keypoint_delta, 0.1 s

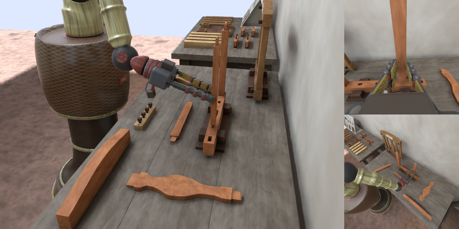R 101 387 846, 91 36 -23, -25 0 -97, 27. Base. Camera 553, -1 47 88, 100 2 0

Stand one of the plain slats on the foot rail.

R499506500494500475507500527 B500500500
